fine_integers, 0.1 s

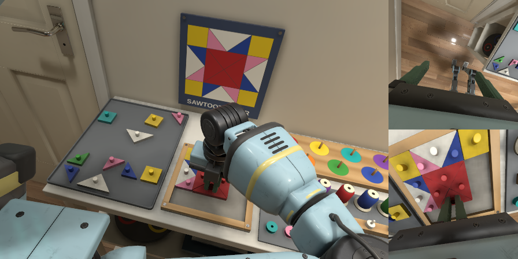R 400 -405 30, -1 1 -100, -17 -98 -1, 10. L 421 223 241, 0 0 -100, 0 -100 0, 110. Camera 29 -382 579, 71 6 -70, 14 -99 6
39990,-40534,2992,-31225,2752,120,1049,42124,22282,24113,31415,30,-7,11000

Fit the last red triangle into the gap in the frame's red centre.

39977,-40535,2896,-31191,2749,-14,2249,42138,22277,24112,31416,1,-9,11000
